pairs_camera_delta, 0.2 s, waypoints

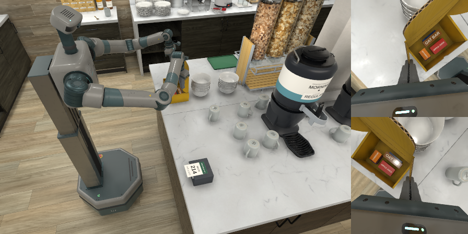R 51 -221 1566, 14 61 78, 70 49 -51, 2. L -14 -416 1760, 18 74 65, -31 67 -67, 2. Base. Camera 1110, 0 -71 -70

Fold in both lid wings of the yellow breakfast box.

R: position x=-13 y=-8 z=+12 rotation rx=+1.0 ry=+11.9 rz=+10.0 grip=+1 | L: position x=-6 y=+14 z=-11 rotation rx=+0.0 ry=-9.6 rz=-11.5 grip=+1 | base forward=+0 left=+0 turn_left=+0.0
